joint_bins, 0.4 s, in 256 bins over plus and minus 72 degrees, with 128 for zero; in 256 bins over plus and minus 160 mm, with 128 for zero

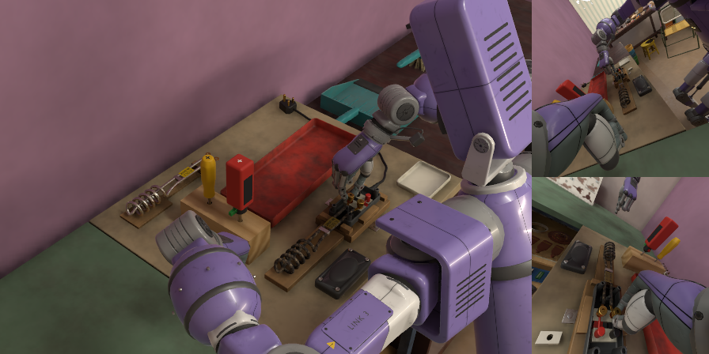R joints 114 50 -90 119 91 -52 -11, 436 -50 905, 0 0 -100, 22 98 0, 0, tips 15 37 124, 16 60 125, 6 44 72, -10 40 64. L joints 109 106 -74 119 126 -73 -59, 329 359 982, 0 0 -100, -36 93 0, 0, tips 21 -44 80, 17 -46 124, 6 -44 75, -10 -40 66. Torso joints 376. Base. Camera -335 856 1926, 58 -50 -64, -64 -77 2

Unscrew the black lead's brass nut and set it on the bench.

126 107 134 93 170 86 34 0 128 127 129 128 128 128 128 128 125 128 128 125 128 128 129 128 128 128 128 0 128 128 128 128 128 128 128 128 128 128 128 128 127 128 128 128
